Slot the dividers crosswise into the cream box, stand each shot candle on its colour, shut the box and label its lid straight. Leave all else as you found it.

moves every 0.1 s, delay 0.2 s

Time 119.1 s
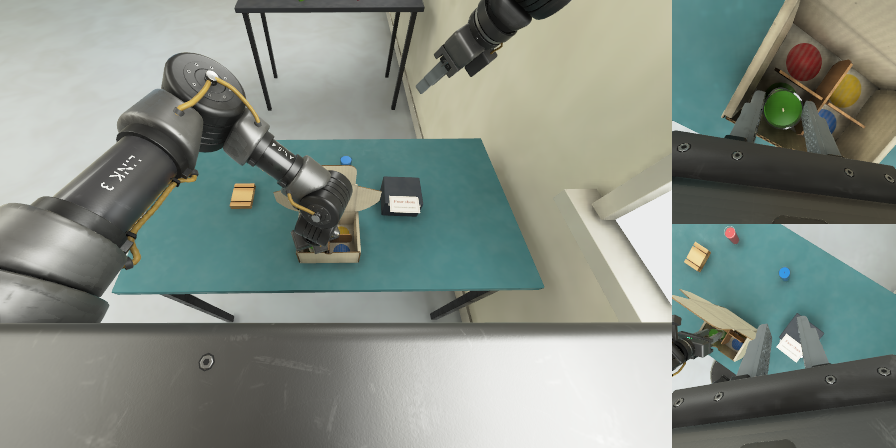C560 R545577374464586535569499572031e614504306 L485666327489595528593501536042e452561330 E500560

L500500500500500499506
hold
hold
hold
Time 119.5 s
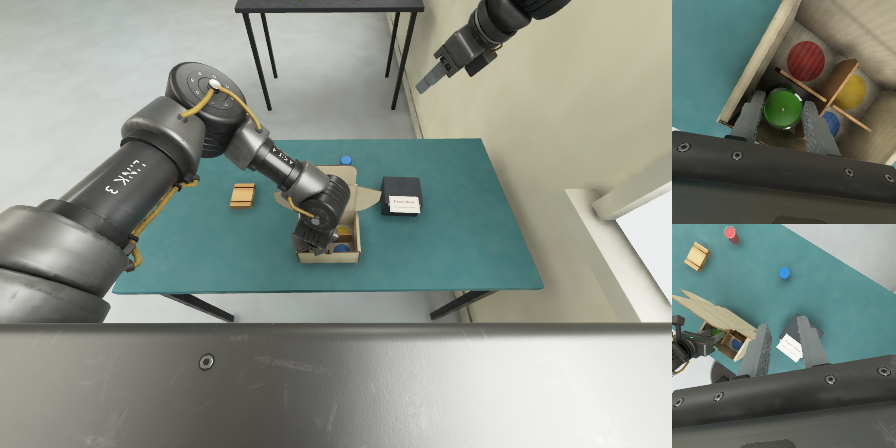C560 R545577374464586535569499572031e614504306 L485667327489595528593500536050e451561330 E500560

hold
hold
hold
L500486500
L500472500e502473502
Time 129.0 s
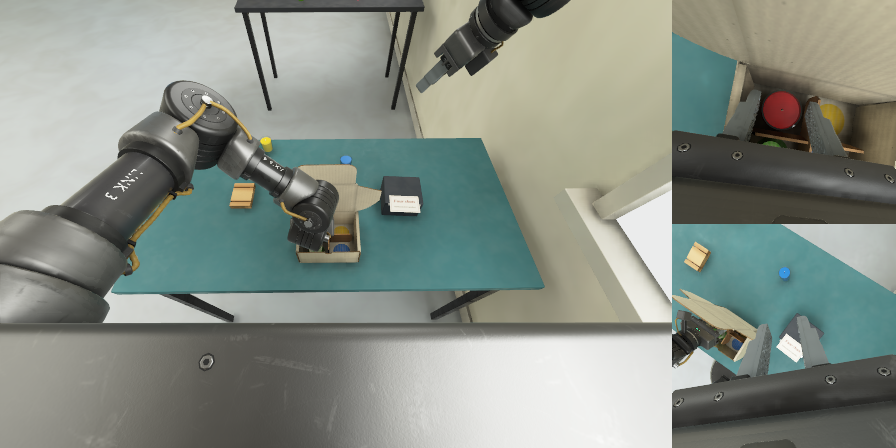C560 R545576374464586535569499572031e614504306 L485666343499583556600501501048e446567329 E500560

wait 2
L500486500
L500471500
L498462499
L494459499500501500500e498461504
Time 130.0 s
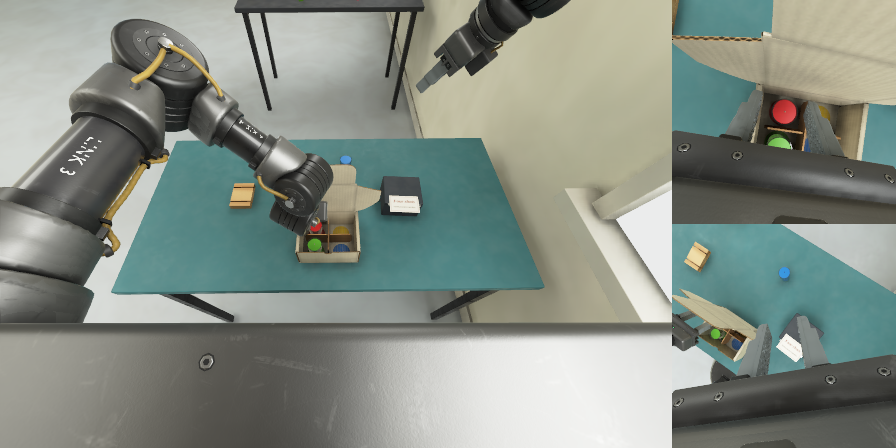C560 R545577374464586535569500572031e613504306 L477642343502584554600501494048e435545332 E500560

L461467514495514500500
L464473526494515501522
L471484538495514502500
L477493547496513502500
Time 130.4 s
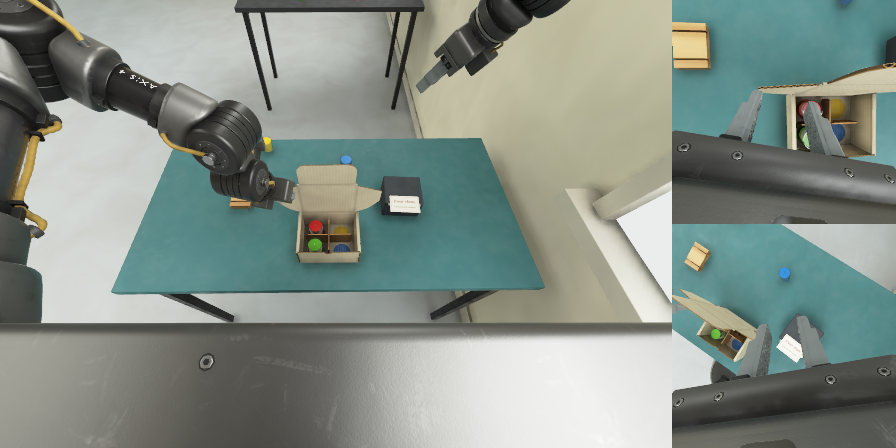C560 R545576374464586535569499572031e614504306 L462629348512588547597501474048e402535324 E500560

L484501551496513502500e482505492
L489506553496514502500e498506500
L499514550495515502500e515510509
L510523544495516502500
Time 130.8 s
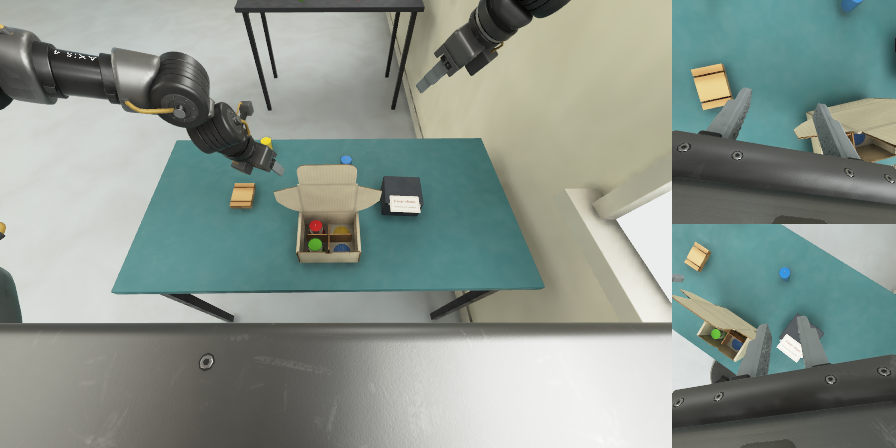C560 R545576374464586535569499572031e614504306 L454628369518591538590501456070e392537320 E500560

L522531536496515503500
L531536528497514504500
L538538521497513503500
L538537516498512503500
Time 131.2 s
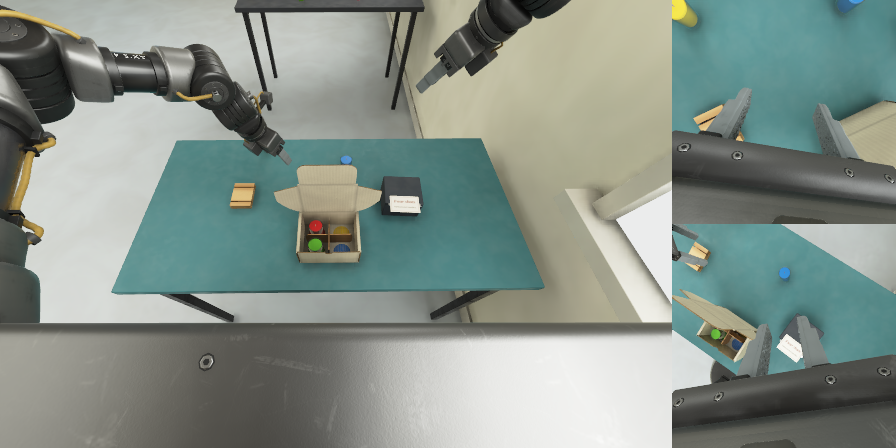C560 R545577374464586535570499572031e614504306 L462640386522594527578500437070e409545327 E500560

L532532512498510503500
L524523508499507502500
L513513503
L505505501500501501500
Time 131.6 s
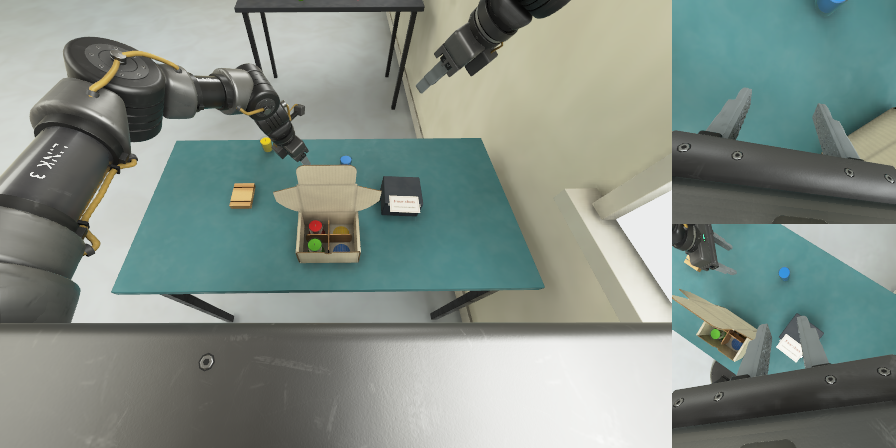C560 R545577374464586535570499572031e614504306 L474653392522595520567500426070e429556331 E500560

hold
L500500499500500500500
B501500500
B509500500
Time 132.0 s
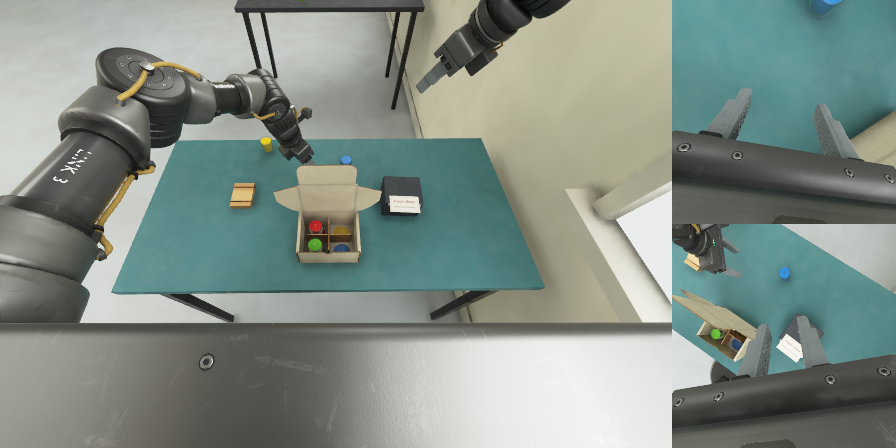C560 R545577374464586535569499572031e614504306 L476654392522596520567500426070e431558331 E500560

B523500501
B534500501
B537500501
B530500501
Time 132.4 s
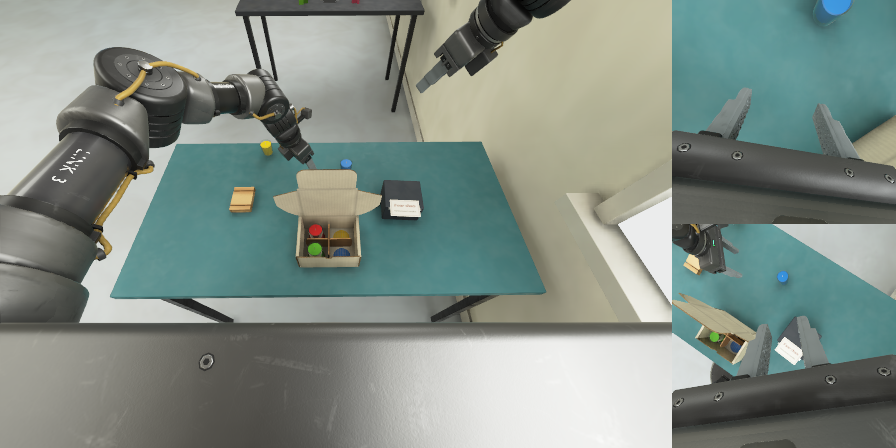C560 R545576374464586536570499572031e614504307 L476653393522595521567501426070e431558333 E500560

B514500500
B503500491
B499500474
R502493483 L502492487 B499500456
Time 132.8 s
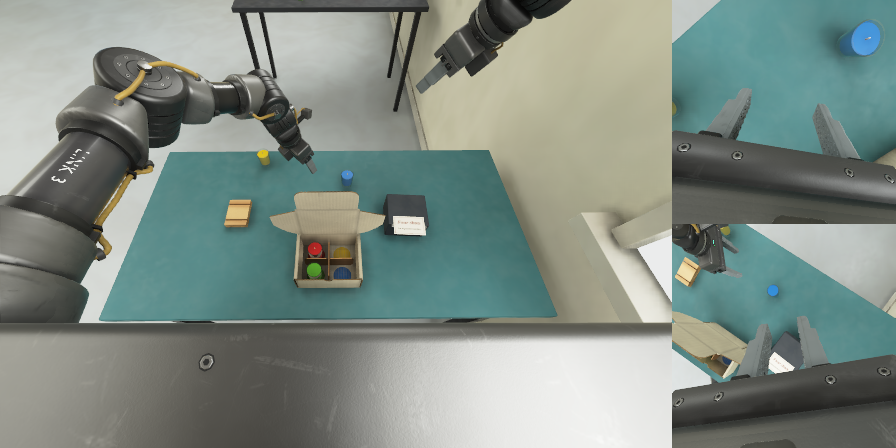C561 R545578371464587534570500572031e615504298 L476656388522596519567499426070e430557324 E500560

B499500446
R505501499 L504500498 B499500447
R501505509 B500500458
B501500477
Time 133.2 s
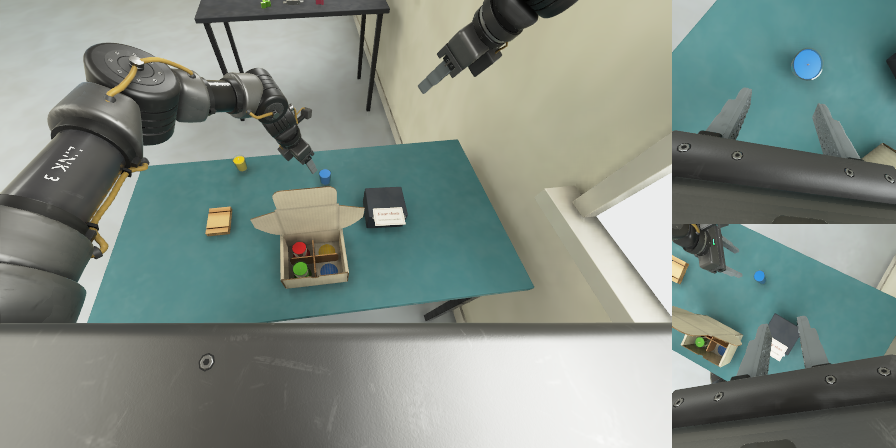C560 R545575374464586536569499572031e614504308 L476652393522595521567501426070e430557335 E500560

L494506506
R494498499 L495499498
hold
hold
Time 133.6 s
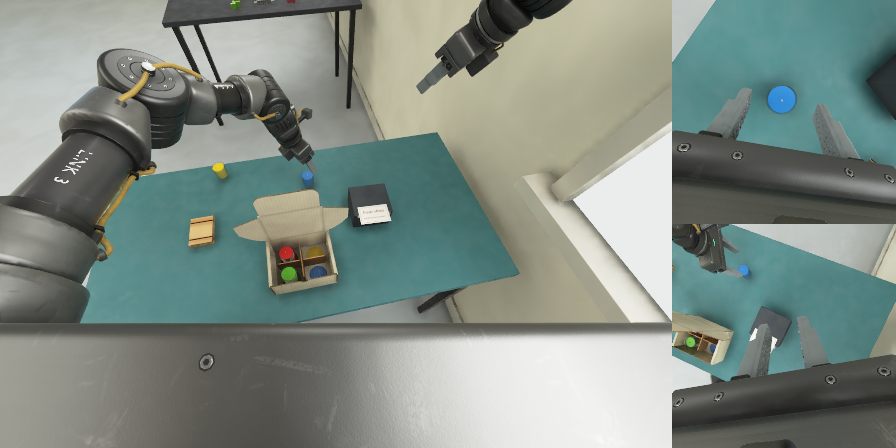C560 R546577374464587535569500572031e614504304 L476655391522596519567500426070e432558330 E500560

hold
hold
L499501502
hold
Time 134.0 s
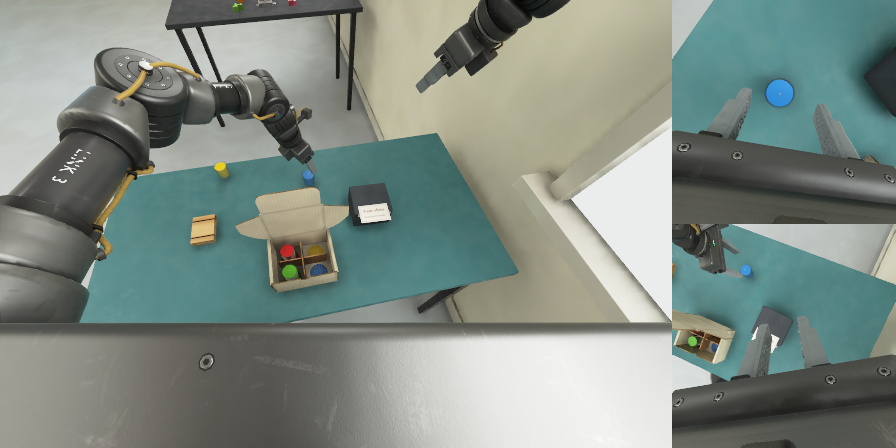C560 R545577374464586535569499572031e613504306 L476654392522596520567500426070e431558331 E500560

hold
hold
L502511501
L502522503
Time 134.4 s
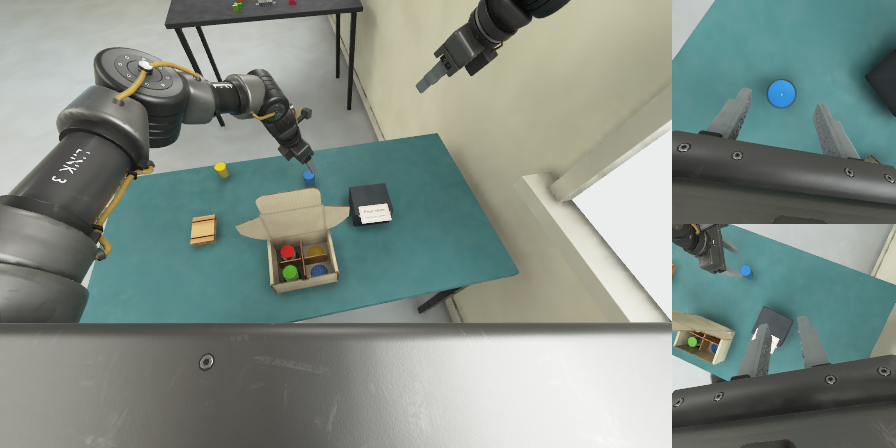C560 R545576374464586535569499572031e614504306 L476654392522596520567500426070e431558332 E500560

L502525502
L502522502
L502519501
L503515501
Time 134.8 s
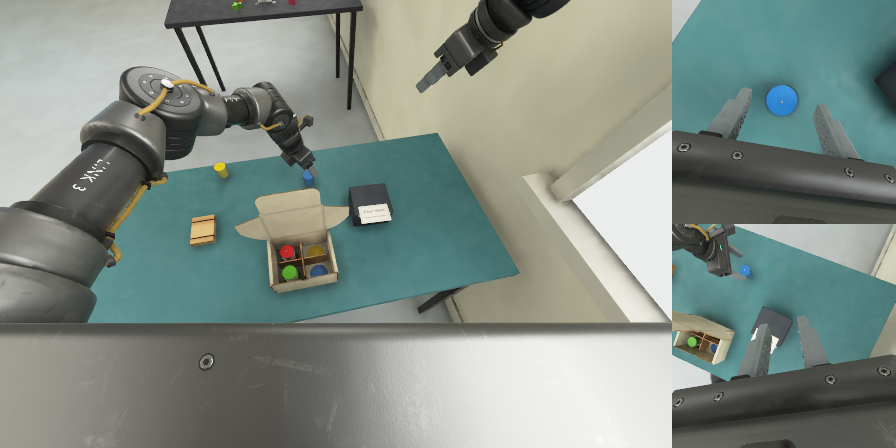C560 R545577374464586535569499572031e614504305 L477663393522596520567500426070e436565330 E500560

L501509501
hold
hold
L500499499500500500464
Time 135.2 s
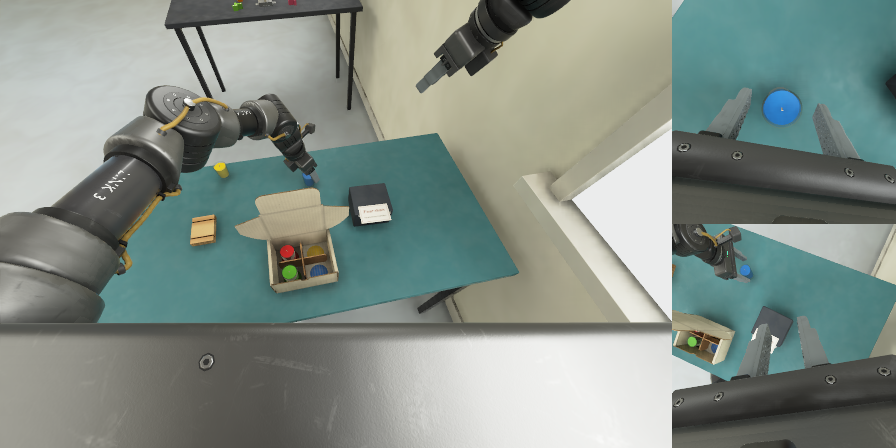C560 R545577374464586535569499572031e614504306 L477668393522596520567500426070e438569329 E500560

hold
L500500500
hold
hold
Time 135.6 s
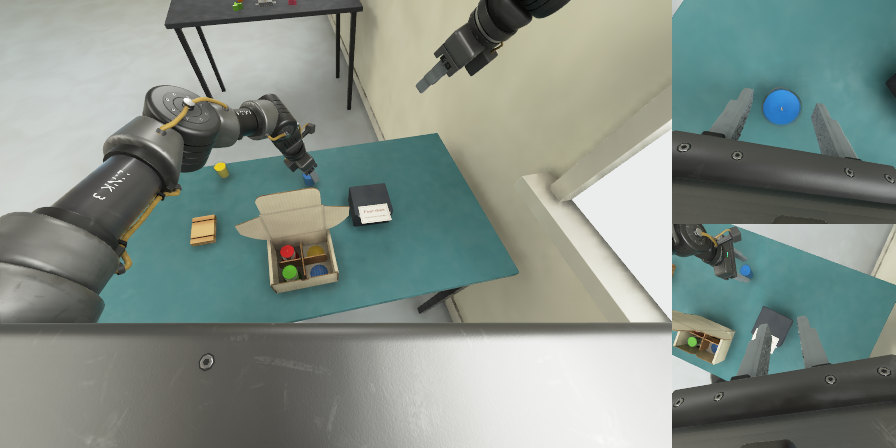C560 R545577374464586535569499572031e614504306 L477667393522596520567500426052e439569330 E500560

hold
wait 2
L500488500
L501475498
L505464492500498500500
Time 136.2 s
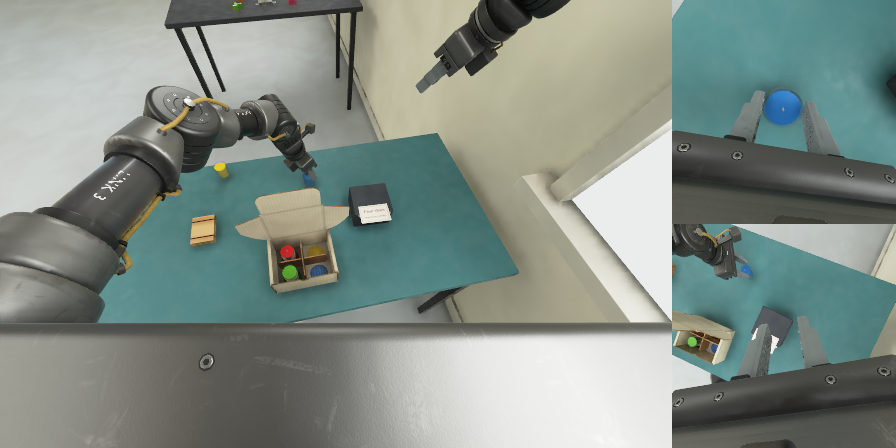C560 R545577374464586535569499572031e614504306 L477667393522596520567500426043e438568330 E500560

L509462481500496500500
L513461472500494500500
L516464466499493500500
L518465464499493500500
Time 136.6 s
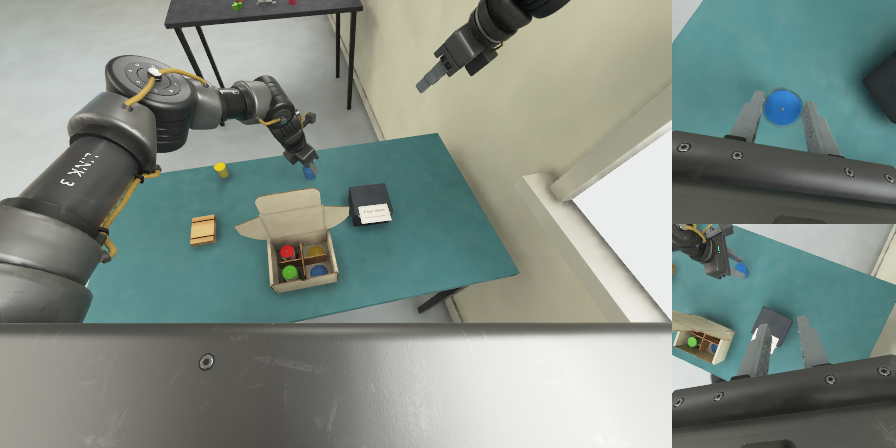C560 R545577374464586535569499572031e614504306 L480653388521596521570501428043e429554331 E500560

L518465464499493500500
L517465464499492500500
L517465464500492500500e502473498
L518465464500492500500e507473498
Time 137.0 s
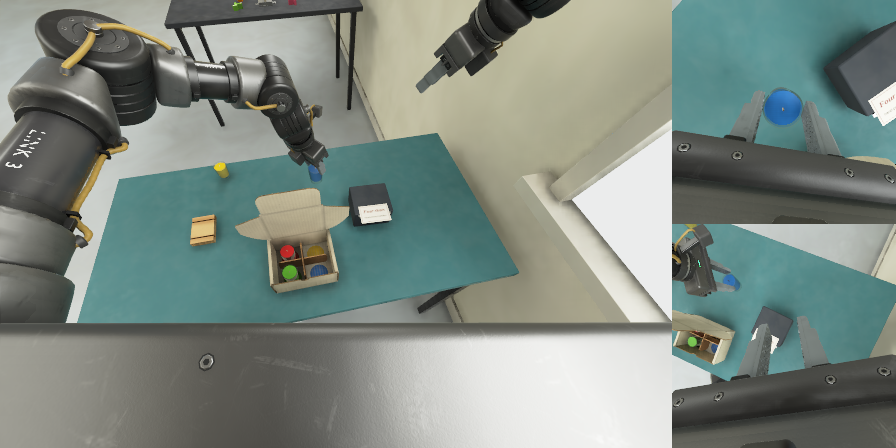C560 R545577374464586535569499572031e614504306 L487637373518596523577500436043e425543331 E500560

L518465464499492500500e509472497
L518464464499492500500
L517466463499492500500
L516469461499492500500
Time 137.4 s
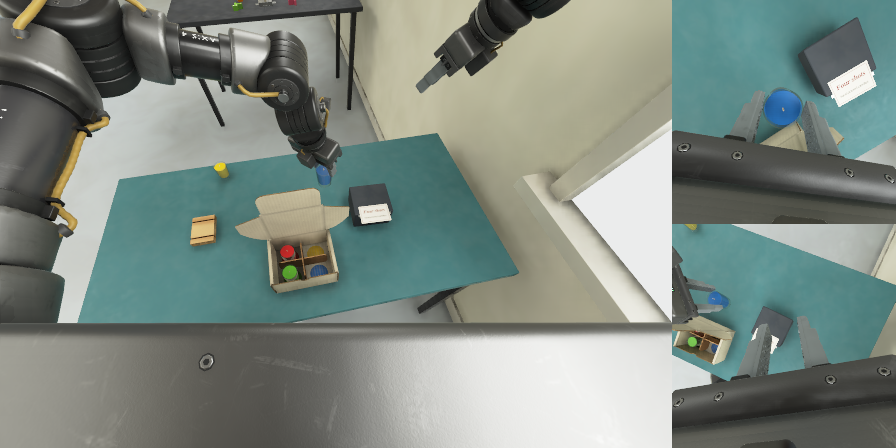C560 R545577374464586535569499572031e614504306 L495622358516595525584500446043e429532330 E500560

L514475457500491500500
L507491454500489500500e523483495
L499509453499488500500e527485494
L492525459499489500500e523498498
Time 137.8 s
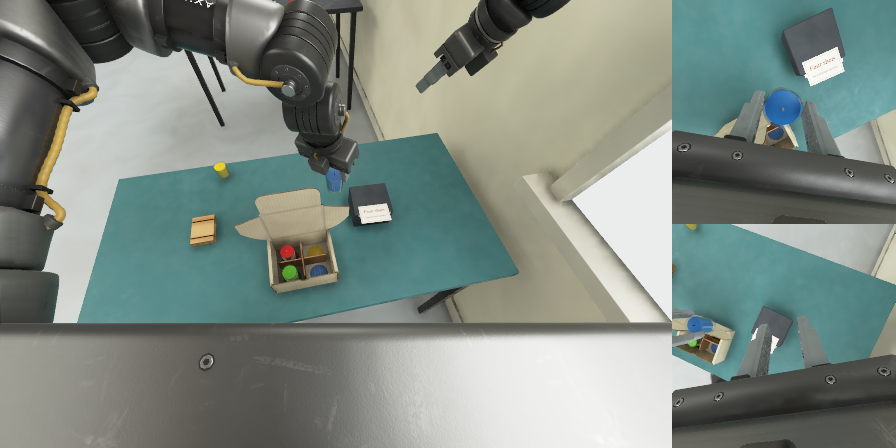C560 R545577374464586535569499572031e614504306 L501610341513595528590500457043e437522328 E500560

L486536466499491501500
L483541471499492500500
L482542473499492500500
L482543473500492500500
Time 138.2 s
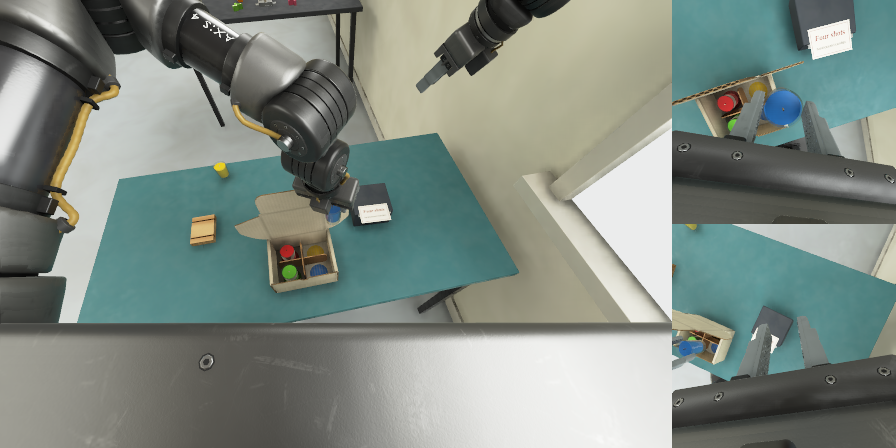C560 R545576374464586535569499572031e614504306 L497622324508595529596500471043e445527329 E500560

L484541474500493500500
L487533478500494500500
L490523484500496500500
L494513492500498501500
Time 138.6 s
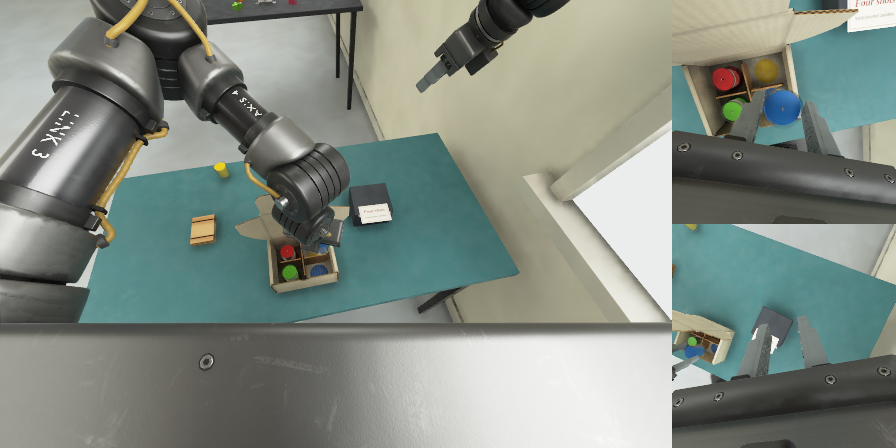C560 R545576374464586535569499572031e614504306 L490640313506596529598499482043e452542330 E500560

hold
hold
hold
L500511499500499500500
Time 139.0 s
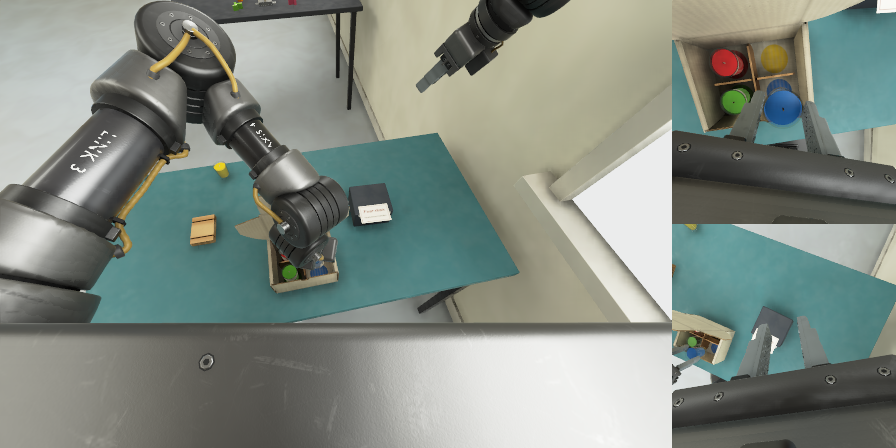C560 R545576374464586535569499572031e614504306 L488644310504596529599500485043e454545330 E500560

Re501500500 L501522499e502520500
L501529500e501526500
L500531501e497529500
L499531500e495530499
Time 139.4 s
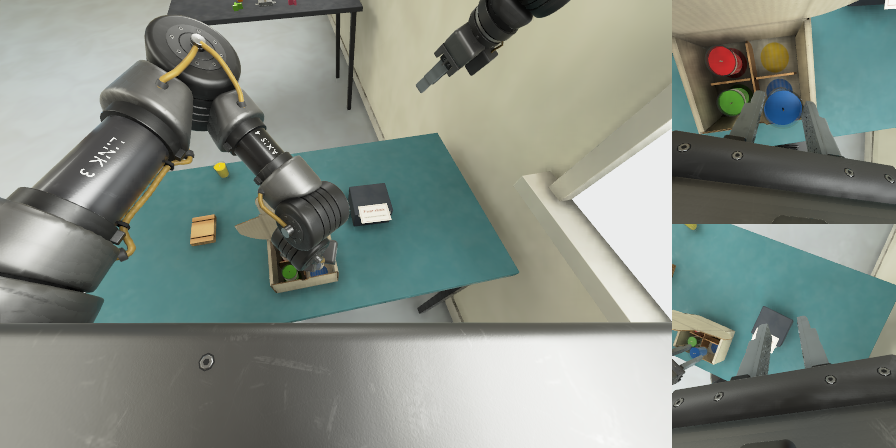C560 R545576374464586535569499572031e614504306 L488651310504596529599500486043e454553330 E500560

L499527499e495527498
L500522499e496520499
L501516500e497514499
L500509500e498507500
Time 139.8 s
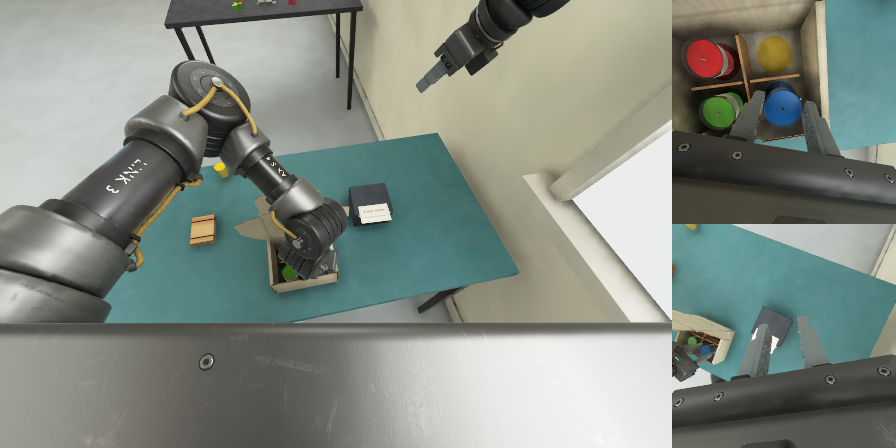C560 R545576374464586535569499572031e614504306 L488664310504596529599500486043e453564329 E500560

L500503499500500500510
L500500500500500500505
hold
hold
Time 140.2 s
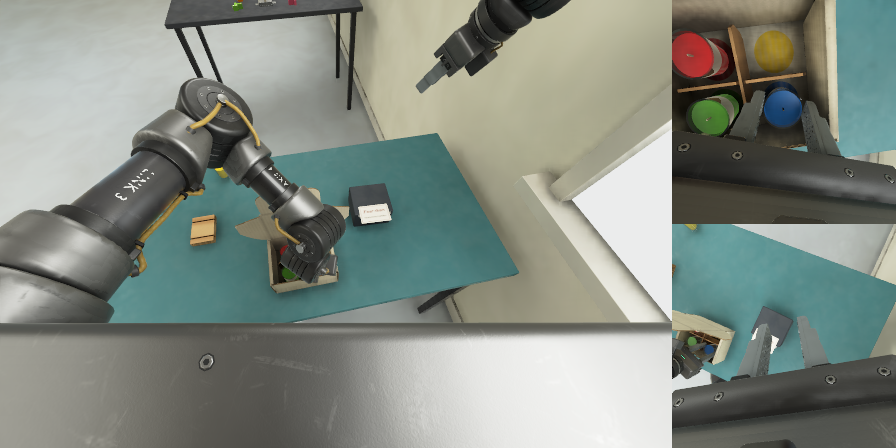C560 R545577374464586535569499572031e614504306 L488667310504596529599500486051e452566329 E500560

hold
hold
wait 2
L500486500
L499471500
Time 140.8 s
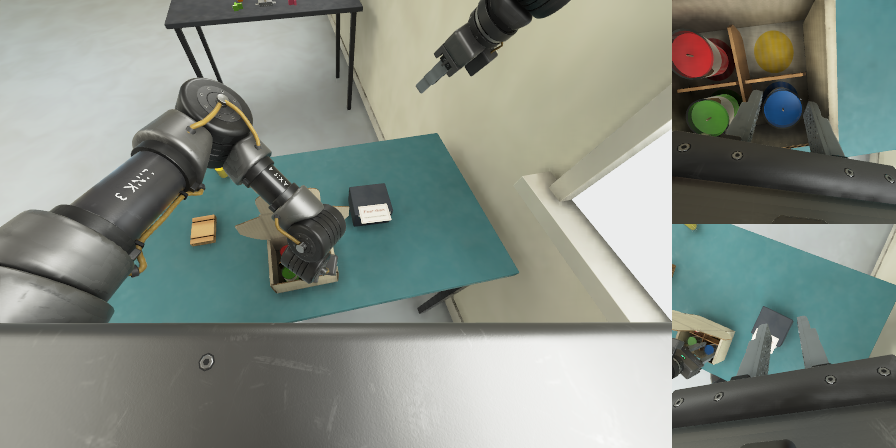C560 R545577374464586535569499572031e614504306 L488667310504596529599500486048e452566329 E500560

L495463499500499500500
L487464500501497500500
L469477501502494500500
L452491502502491500500e474489503
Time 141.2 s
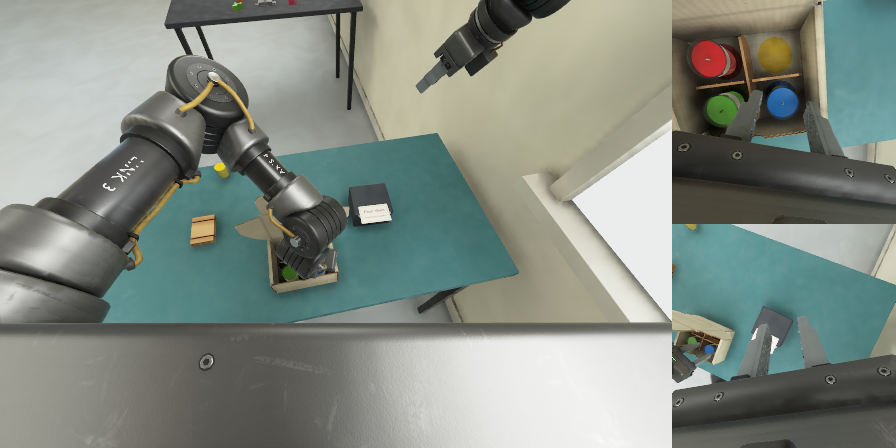C560 R545577374464586535569499572031e614504306 L487655310504595529599500487048e452554330 E500560

L443499502503490500500
L441501502503489501500e473495503
L441501501503489501500e472494501
L443501501503489501522e463498500
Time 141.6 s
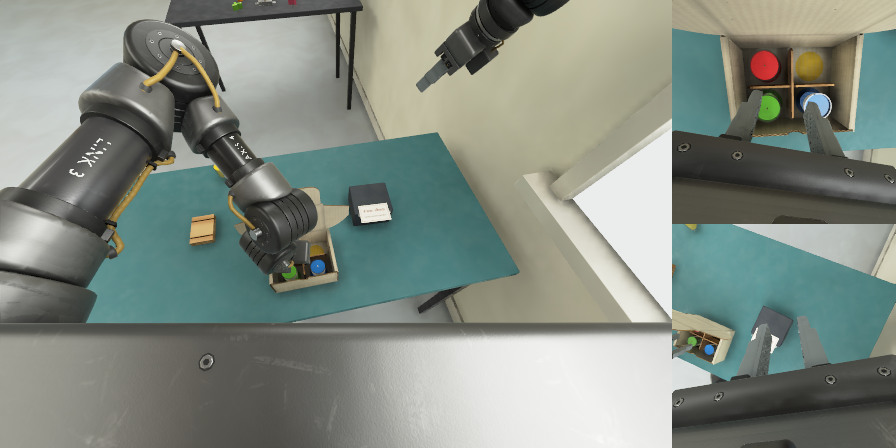C560 R545576374464586535569499572031e614504306 L467650310500594533600500500048e441550331 E500560

L443501501503489501500e451503498
Re500501499 L442500503503490501500e438502493
L442502507503489500500e422501484
L444500514503488500500e407498472
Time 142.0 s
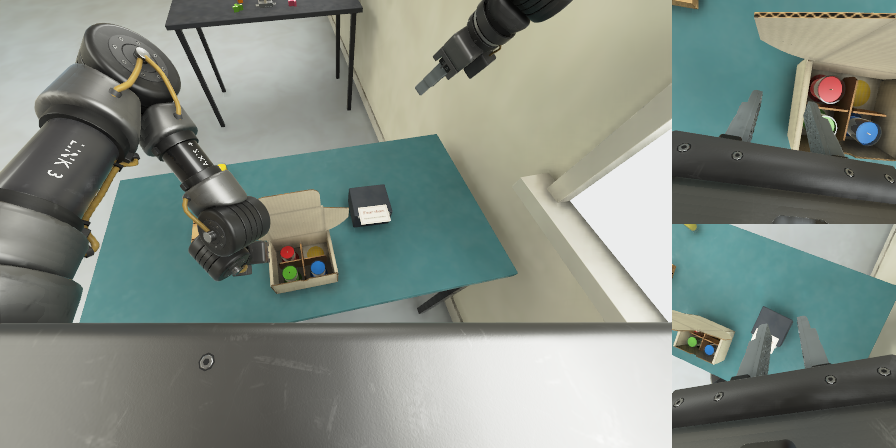C560 R545579374464586535570499572031e614506306 L441653311493593537599501516048e419553330 E500560

L450499524504488501500e403505458
L455500532504488501500e413510450
L462499542503488502500e440508459
L471500548503488502500e466509474
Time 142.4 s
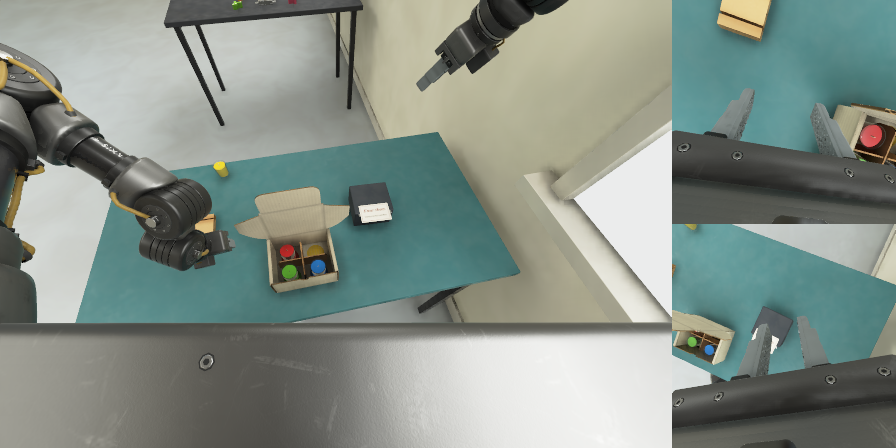C560 R545576374464586535569499572031e614504306 L419651319486591540594500533070e380552314 E500560

L478500554503489501500e486504487
L482501555503489501500
L485500555503489502500
L488499556503489502500
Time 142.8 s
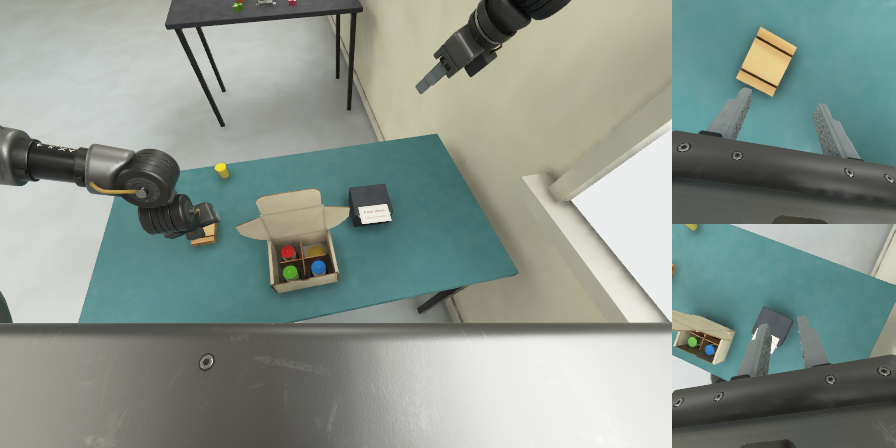C560 R545576374464586535569499572031e614504306 L406651340477589540587500549070e372554307 E500560

L492502556503489502500
L495503556503490502500
L497503557503490502500e535505523
L499503557503489502500
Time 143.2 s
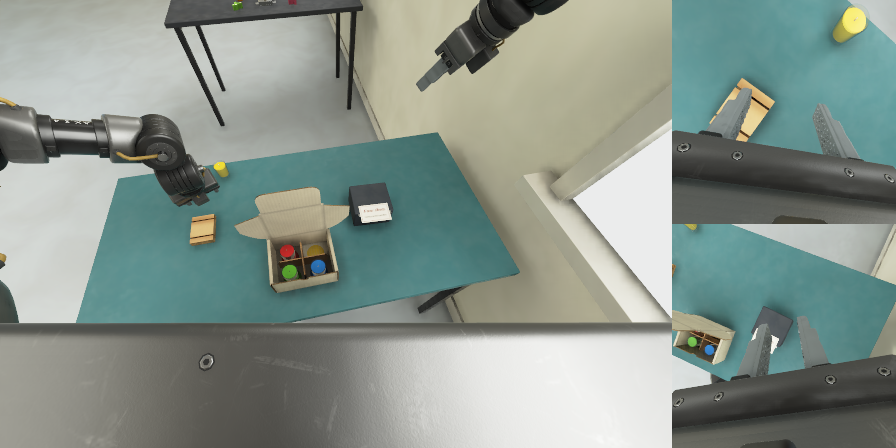C560 R545576374464586535569499572031e614504306 L401651364468587539578501562070e381555314 E500560

L500503557503489502500
L500503553503490502500
L500502545503492502500
L501501532502494502500
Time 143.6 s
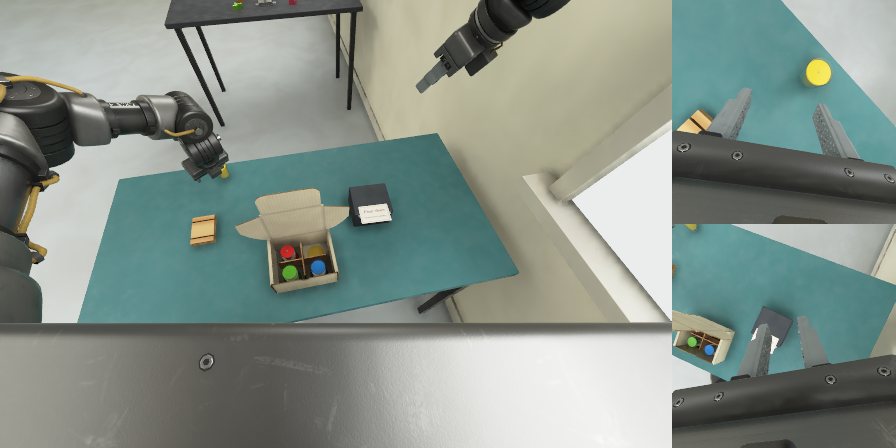C560 R545577374464586535570499572031e614504306 L399653388460584536567501574070e399561324 E500560

L501501518
L502500506
hold
L501500499501500500500
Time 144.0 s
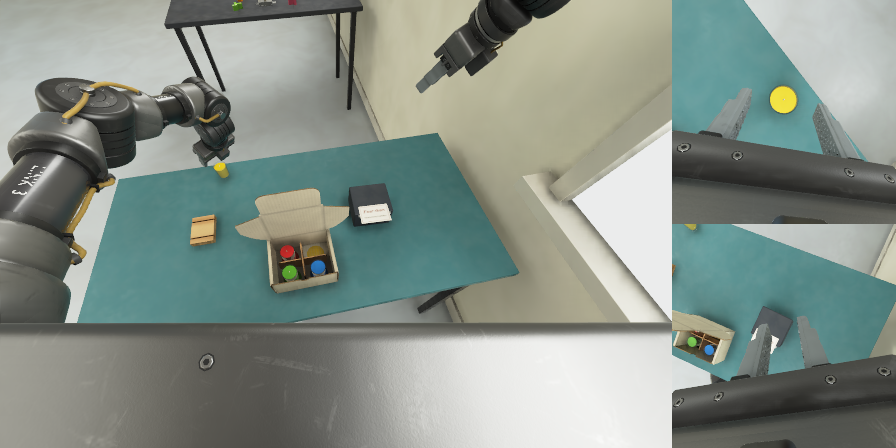C560 R545577374464586535569499572031e614504306 L399654399456583534562501579070e410565327 E500560

hold
hold
hold
hold
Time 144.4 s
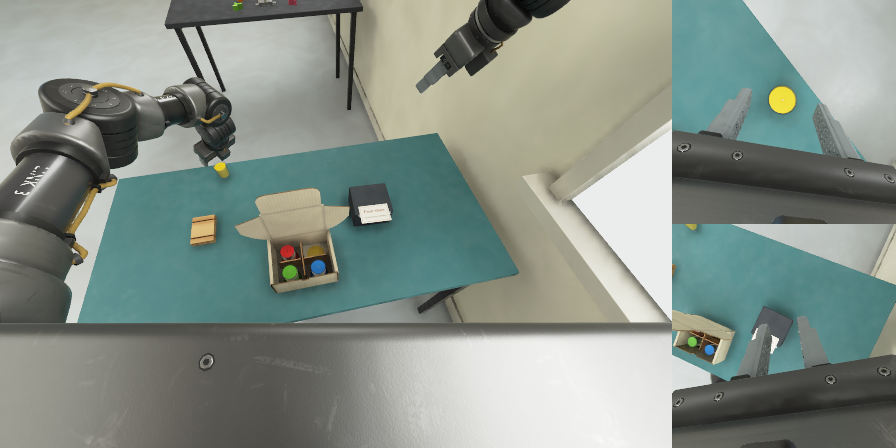C560 R545577374464586535569499572031e614504306 L399654399456583535562500579070e410565327 E500560

L498510503
L495520506
L494523506500500501500
L495521505
